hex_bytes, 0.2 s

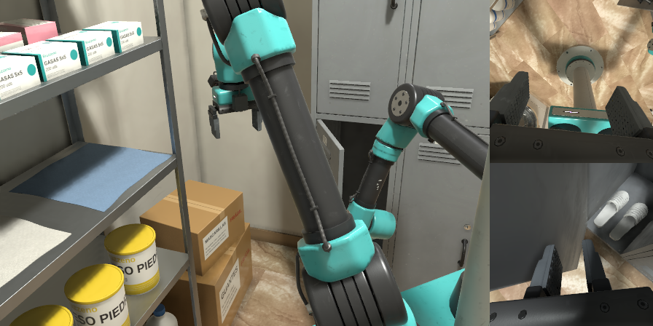R 295 938 1325, -35 67 66, 88 0 47, 28. L -41 429 1069, 0 100 0, 94 0 35, 94. Camera 1515, -2 44 90, 100 5 0

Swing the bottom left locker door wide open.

88D63888B7C07FC836B3E8007FE800800800800000
